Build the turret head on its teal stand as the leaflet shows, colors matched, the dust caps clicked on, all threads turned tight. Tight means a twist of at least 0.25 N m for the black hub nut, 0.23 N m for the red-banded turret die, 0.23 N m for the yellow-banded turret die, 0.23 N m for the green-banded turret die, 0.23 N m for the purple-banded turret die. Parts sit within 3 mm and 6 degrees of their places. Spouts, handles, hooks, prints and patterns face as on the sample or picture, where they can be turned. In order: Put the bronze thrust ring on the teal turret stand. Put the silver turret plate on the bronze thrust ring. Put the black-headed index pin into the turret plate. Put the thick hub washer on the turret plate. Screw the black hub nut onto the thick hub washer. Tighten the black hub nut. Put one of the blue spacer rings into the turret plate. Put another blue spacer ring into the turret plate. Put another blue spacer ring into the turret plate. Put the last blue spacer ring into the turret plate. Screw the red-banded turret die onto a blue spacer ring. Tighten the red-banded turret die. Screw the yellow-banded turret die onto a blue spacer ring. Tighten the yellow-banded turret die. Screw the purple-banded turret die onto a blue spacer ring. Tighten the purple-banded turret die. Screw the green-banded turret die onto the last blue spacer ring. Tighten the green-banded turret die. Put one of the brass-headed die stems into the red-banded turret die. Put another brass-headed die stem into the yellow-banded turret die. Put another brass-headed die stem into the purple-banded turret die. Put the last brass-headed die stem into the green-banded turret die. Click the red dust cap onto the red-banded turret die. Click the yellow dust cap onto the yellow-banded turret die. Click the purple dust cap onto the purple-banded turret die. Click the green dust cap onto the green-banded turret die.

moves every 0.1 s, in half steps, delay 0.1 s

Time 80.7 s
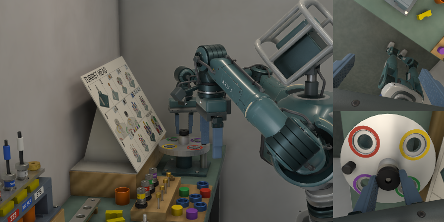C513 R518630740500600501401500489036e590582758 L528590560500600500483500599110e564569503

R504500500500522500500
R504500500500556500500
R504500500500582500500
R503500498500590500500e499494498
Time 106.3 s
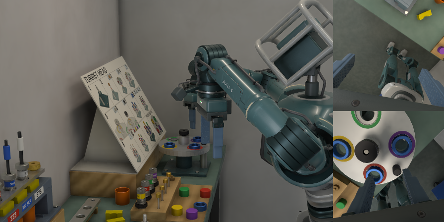C513 R531623733500600500573500569048e598587761 L528590560500600500483500599110e564570503

R497524396
R496528395
R496526395
R498526394
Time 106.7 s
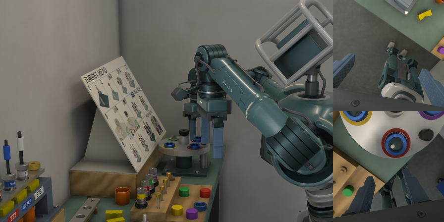C513 R530628711500600500573500569048e587583758 L528590560500600500483500599110e564569503

R497524396e427484463
R496526395e426480459
R496524395
R497524396
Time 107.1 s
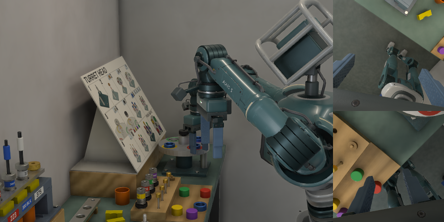C513 R529633689500600500573500569048e571580750 L528590560500600500483500599110e564570503

R497524396
R496526395
R496526395e428494421
R497526396
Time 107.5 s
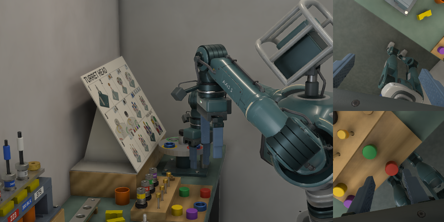C513 R528639667500600500573500569048e555579736 L528590560500600500483500599110e564570503

R496526399
R497534412
R497542433
R497544463
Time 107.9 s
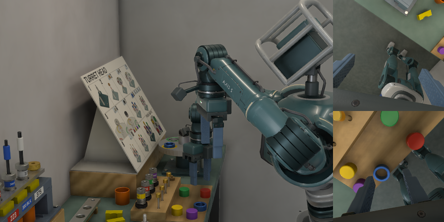C513 R527645646500600500573500569048e542580718 L528590560500600500483500599110e564569503

R498538485
R501524497
hold
hold
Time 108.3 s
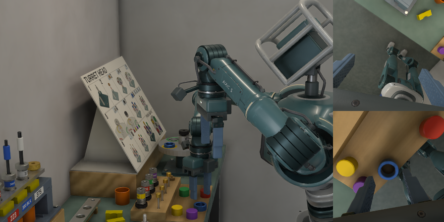C513 R527652641500600500573500569048e539584713 L528590560500600500483500599110e564569503

hold
R497516499
R497534499
R497540499
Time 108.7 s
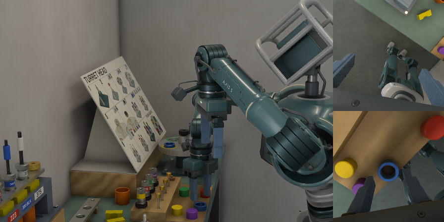C513 R527655641500600499573500569048e539584713 L528590560500600500483500599110e564570503

R500534500
R500520500
hold
hold
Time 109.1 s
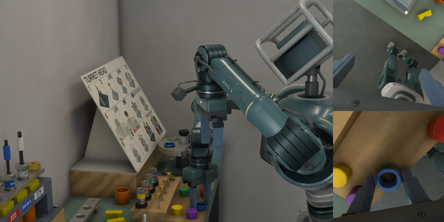C513 R527660641500600500573500569048e538588713 L528590560500600500483500599110e564570503

hold
R500500500500500500483
hold
hold
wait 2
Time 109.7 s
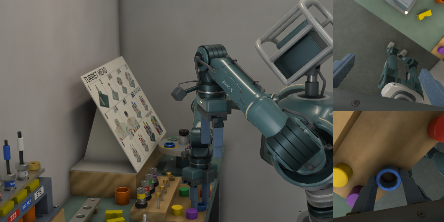C513 R527660641500600499573500569039e538588713 L528590560500600500483500599110e564570503

hold
R499490503500500500490
R499472507e507478512
R495458528e516474528
R489456561e532474560
R485456588e545476576
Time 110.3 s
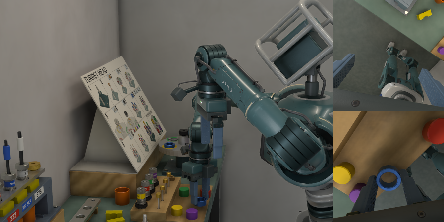C513 R526655643500600499573501569039e539585715 L528590560500600500483500599110e564570503

R483456601
R483456604
R483456604
R483456604
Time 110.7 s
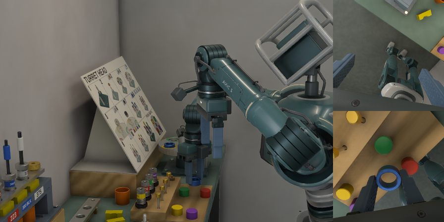C513 R523646663500600499573501569039e550581732 L528590560500600500483500599110e564570503

R483456604
R482456602
R482456602e561492544
R482456602e557492537
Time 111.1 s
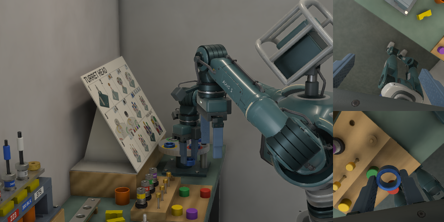C513 R519637685500600499573501569039e564580745 L528590560500600500483500599110e564570503

R482456602e552496531
R482456602
R483458604
R483462604
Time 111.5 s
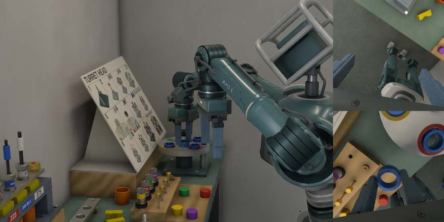C513 R516628706500600499573501569039e575579752 L528590560500600500483500599110e564570503

R480466608
R481474609
R481482609
R481492609e506500503
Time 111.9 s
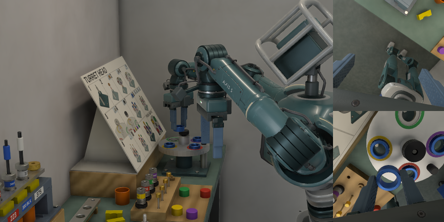C513 R512621729500600498573501569039e581580755 L528590560500600500483500599110e564570503

R481500605e500498500
R485518584e498506501
R490546552503500501500e502514503
R495560524
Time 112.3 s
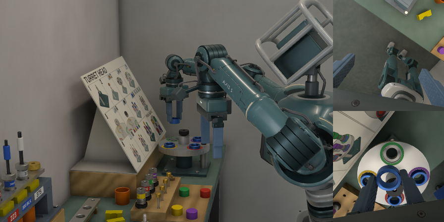C513 R509621750500600498573501569039e581581755 L528590560500600500483500599110e564570503

R497552506
R500536500
hold
R500504500
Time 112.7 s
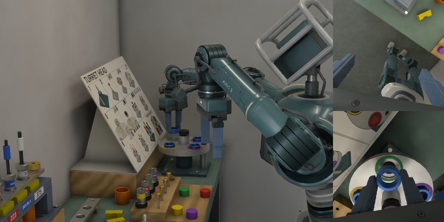C513 R508631753500600499573500569039e582584756 L528590560500600500483500599110e564569503

hold
hold
R500512500
R500524500
R500528500
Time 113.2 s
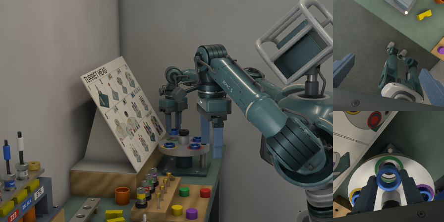C513 R508633753500600499573501569039e582585756 L528590560500600500483500599110e564569503

R500524500
R500520500
R500516500
R500510500
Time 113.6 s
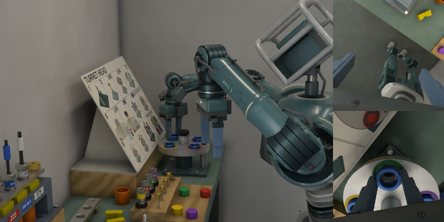C513 R508638753500600499573500569039e582587757 L528590560500600500483500599110e564569503

hold
hold
R500502500500500500510
hold
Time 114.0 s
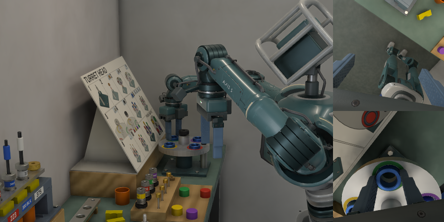C513 R508639753500600499573501569039e582587757 L528590560500600500483500599110e564569503

hold
hold
R500496500
R500480500
R500460500
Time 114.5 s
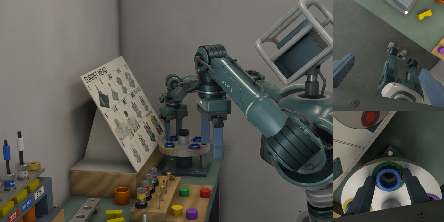C513 R508639753500600499573501569049e583587757 L528590560500600500483500599110e564569503

R499434498
R499420489
R493436458
R485462424500500500485e473478485
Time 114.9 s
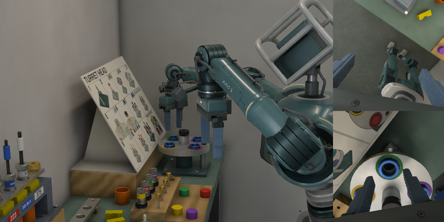C513 R508627752500600499573501569049e582584756 L528590560500600500483500599110e564569503

R477490403e466478480
R477502394
R478508395
R478508395
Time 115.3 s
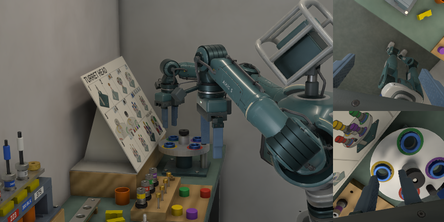C513 R504623734500600500573500569034e575579752 L528590560500600500483500599110e564570503

R477508394
R477508394
R478508395
R477506394e446488452
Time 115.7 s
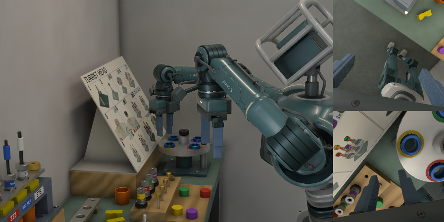C513 R499624712500600500573500569034e565578745 L528590560500600500483500599110e564570503

R477506394e447486447
R478508395
R478508395
R478506395
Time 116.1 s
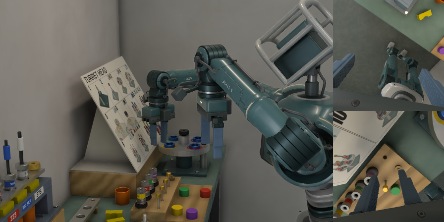C513 R494626689500600500573500569034e554576734 L528590560500600500483500599110e564570503

R478506395
R478506395
R478506395
R477510398e464498415
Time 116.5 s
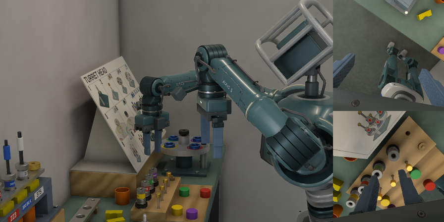C513 R489627667500600500573500569034e543576719 L528590560500600500483500599110e564570503

R481520412
R486530430
R492538457
R496536484
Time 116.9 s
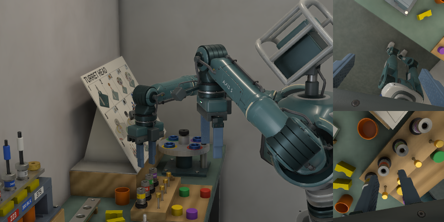C513 R486631648501600500573500569034e537577703 L528590560500600500483500599110e564569503

R499522498
hold
hold
R500500500
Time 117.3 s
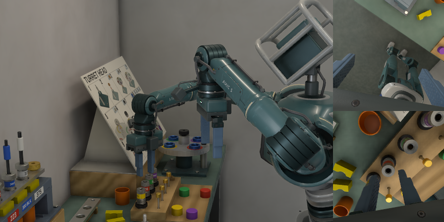C513 R485636646500600500573500569034e536580701 L528590560500600500483500599110e564569503

R498502501
R498514501
R500528500
R500538500
R498538501
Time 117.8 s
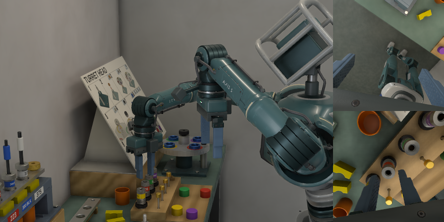C513 R485639646500600499573500569034e535581702 L528590560500600500483500599110e564569503

R500534500
R502528499
R500516500
hold
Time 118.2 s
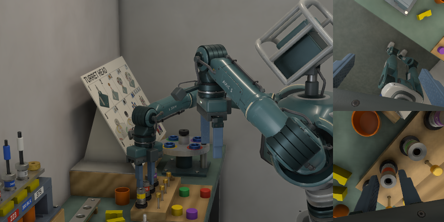C513 R485646646500600499573500569034e535585702 L528590560500600500483500599110e564569503

hold
hold
R500500500500500500482
hold
hold
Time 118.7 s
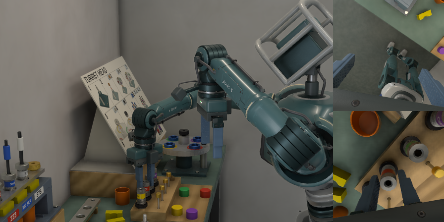C513 R485647646500600500573500569028e535585702 L528590560500600500483500599110e564569503

hold
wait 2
R500490500
R500474500
R499446498
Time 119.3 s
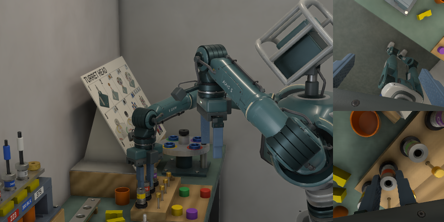C513 R485646646500600500573500569025e535585702 L528590560500600500483500599110e564569503

R500418500
R504400503500498500500
R507398512500496500500
R520416535500490500500
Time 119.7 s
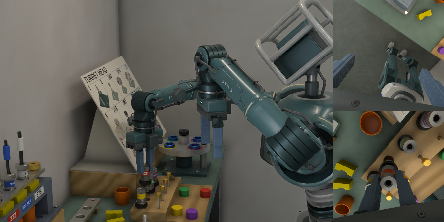C513 R485631647500600499572500569025e536578701 L528590560500600500483500599110e564569503

R534446566500480500500
R546472586499472498500e539484590
R549482596499470498500e546490594
R549486596502468499500
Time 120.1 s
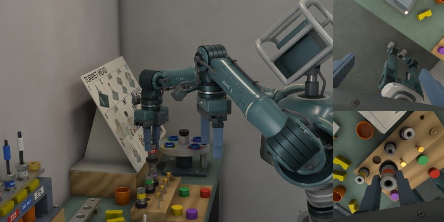C513 R491619658500600499563501578025e542572713 L528590560500600500483500599110e564570503

R551486595502468499500
R552486597502468499500
R551486595499470498500
R551486595499468498500
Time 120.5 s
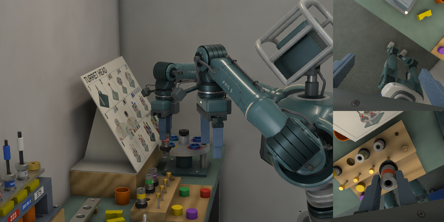C513 R502616678500600500543500590025e553572732 L528590560500600500483500599110e564570503

R549486596500468500500
R549484596502468499500e573510560
R551484595502470499500e573510553
R550486593502470499500e575514547
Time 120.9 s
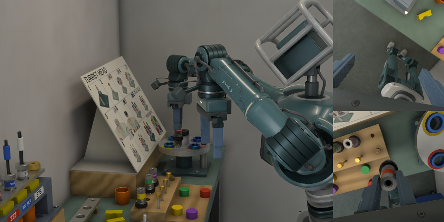C513 R512613699500600499522501598025e568575746 L528590560500600500483500599110e564570503

R548486594500470500500e574518541
R546492591499470498500
R542506579502474499500
R529522555502482499500
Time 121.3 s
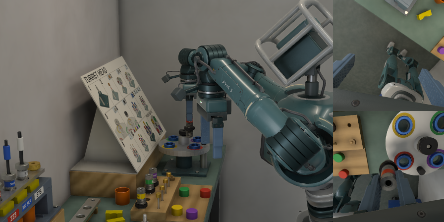C513 R523610718500600499500501600025e583579755 L528590560500600500483500599110e564570503

R515532526
R504528507
R500514500500498500500
hold
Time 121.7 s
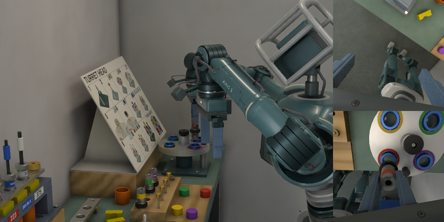C513 R527616726501600500492500600025e590584758 L528590560500600500483500599110e564570503

R500498500500500500500
hold
R500506500
R499518498
R500528500
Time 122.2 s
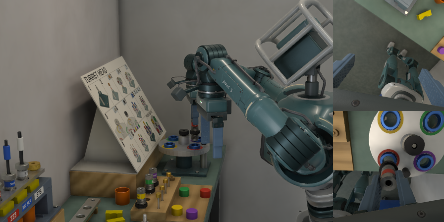C513 R527617726501600500491500600025e590584759 L528590560500600500483500599110e564570503

R500532500
R500530500
R500526500
R500518500
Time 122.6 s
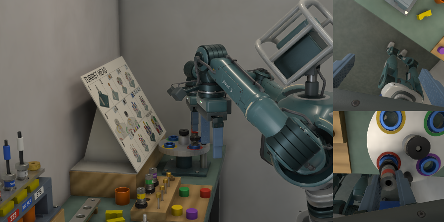C513 R527624726501600500491500600025e591586759 L528590560500600500483500599110e564570503

hold
hold
R499500498500548500500
R499500498500594500500e505494502
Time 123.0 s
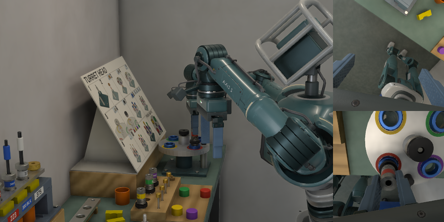C513 R527626726501600500491500600025e591587759 L528590560500600500483500599110e564569503

R499500498498616501500
R499500498498618501500
R499500498498620501500
R499500498498618501500e504494500
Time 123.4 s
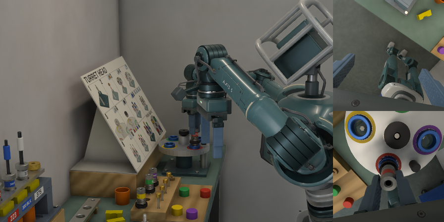C513 R527626726501600499562500579025e592586759 L528590560500600500483500599110e564569503

R499500498498618501500
R499500498499618503500
R499500498499618503500
R497498499499618503500
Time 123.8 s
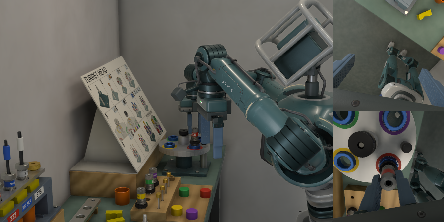C513 R527626726500600499600500505025e592585759 L528590560500600500483500599110e564570503

R497498499499618503500e505496502
R497498499499620503500
R498498501499618503500
R498498501499618503500e504494500
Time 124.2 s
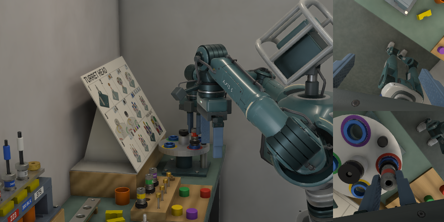C513 R527626726500600500570500428025e592585759 L528589560500600500483500599110e564569503

R498498501501618502500
R498498501501618502500
R498498501501618502500
R498498501501620502500
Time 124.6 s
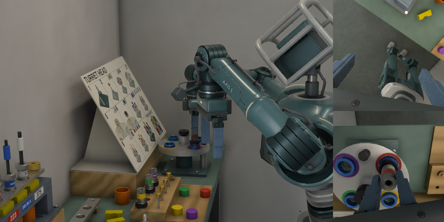C513 R527626726500600500492500400025e593584759 L528590560500600500483500599110e564570503

R498498501501620502500e499492498
R498498501500618500500
R500498500500618500500
R500498500500618500500
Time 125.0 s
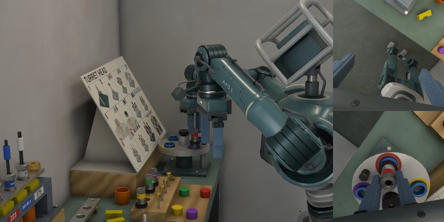C513 R527626726500600501419500441025e592584759 L528590560500600500483500599110e564569503

R500498500500618500500e499492498
R500498500500616500500
R500498500500620500500
R500498500500610500500
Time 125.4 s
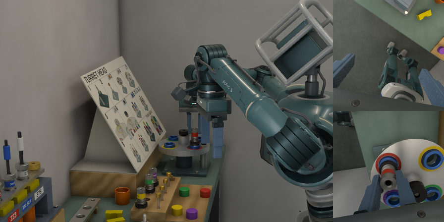C513 R527626726501600501402501522025e592583759 L528590560500600500483500599110e564569503

R500498500500570500500
R500498500500528500500
hold
hold
